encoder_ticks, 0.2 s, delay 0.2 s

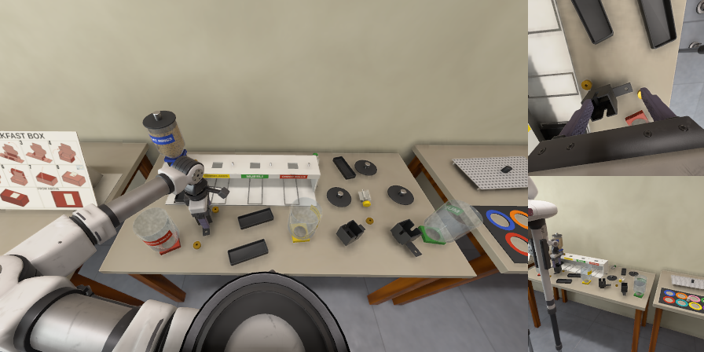R joints -86 92 104 117 95 76 51, 615 206 117, 0 -1 -100, -99 -14 0, 84. Torso joints 665. Base. Head 1 49. Camera 248 1 735, 66 1 -75, 1 -100 0
1065,3090,3235,3378,3127,2916,2632,84,665,0,0,2048,2054,2601

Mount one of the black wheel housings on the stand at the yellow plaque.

1105,3086,3241,3306,3116,2911,2836,84,665,0,0,2048,2055,2601
